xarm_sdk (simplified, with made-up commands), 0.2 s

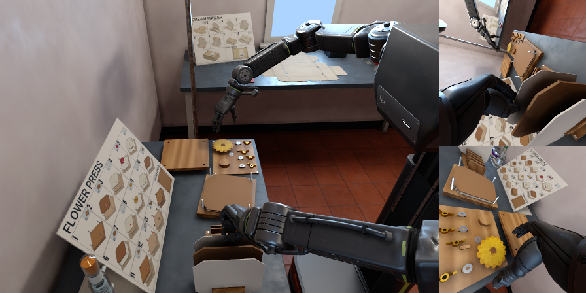R 534 -344 108, 0 0 -100, 77 64 0, 81, tips 12 -11 103, 20 89 104, 5 90 105, -8 34 55, -18 33 50. L 562 213 169, 50 0 -87, 0 100 0, 0, tips 12 -35 104, 20 -44 105, 5 -44 105, -8 -34 53, -18 -33 48. Base. Camera 596 610 736, -3 -79 -61, -100 4 0
right.set_servo_cartesian([533.9, -343.6, 107.5, -179.9, -0.1, 129.9])
right.set_gripper_position(850)
right.move_thumb(12.3, -10.8, 102.8)
right.move_index(20.4, 89.3, 103.7)
right.move_middle(5.4, 89.6, 104.9)
right.move_ring(-8.4, 34.0, 55.3)
right.move_little(-18.1, 33.1, 49.7)
left.set_servo_cartesian([562.1, 213.1, 169.2, -179.9, 30.0, -179.9])
left.set_gripper_position(0)
left.move_thumb(12.4, -34.5, 104.0)
left.move_index(19.6, -44.1, 104.9)
left.move_middle(4.6, -43.7, 105.3)
left.move_ring(-8.0, -33.9, 53.3)
left.move_little(-17.7, -32.9, 48.5)
base.move(0.0, 0.0, 0.0)

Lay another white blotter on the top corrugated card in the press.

right.set_servo_cartesian([533.6, -343.6, 107.8, -179.9, -0.1, 129.9])
right.move_thumb(12.5, -10.7, 102.8)
right.move_middle(5.3, 89.8, 104.9)
right.move_ring(-8.4, 34.1, 54.7)
right.move_little(-17.9, 33.1, 49.7)
left.set_servo_cartesian([561.9, 213.0, 212.2, -179.8, 30.0, -179.8])
left.move_thumb(15.4, -54.3, 95.1)
left.move_index(17.9, -36.6, 101.6)
left.move_middle(4.4, -33.2, 99.7)
left.move_ring(-8.0, -33.8, 52.1)
left.move_little(-17.0, -32.9, 46.8)
